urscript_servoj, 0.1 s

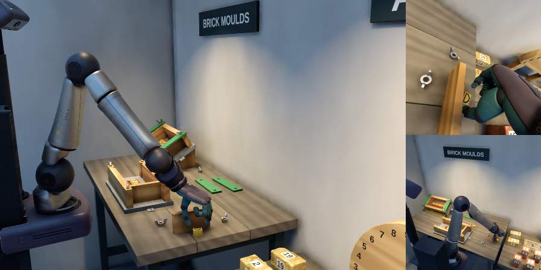R joints 33 20 -9 120 71 15 -84, 433 -252 46, 0 0 -100, 93 -38 0, 26, tips 15 18 124, 16 75 125, 7 43 74, -10 40 66, -22 39 60. Torso joints 614. Base. Camera -68 -1269 575, 45 87 -22, 89 -46 -2
servoj([0.5685, 0.3436, -0.1569, 2.0924, 1.2338, 0.2544, -1.4575])
rq_move(185)
set_thumb([0.015, 0.018, 0.124])
set_index([0.016, 0.075, 0.125])
set_middle([0.007, 0.043, 0.074])
set_ring([-0.010, 0.040, 0.066])
set_little([-0.022, 0.039, 0.060])
set_torso([0.614])
set_base([0.000, 0.000, 0.0000])

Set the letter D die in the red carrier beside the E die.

servoj([0.6008, 0.3540, -0.1241, 2.0968, 1.2958, 0.2455, -1.5311])
rq_move(186)
set_thumb([0.015, 0.019, 0.124])
set_middle([0.007, 0.044, 0.073])
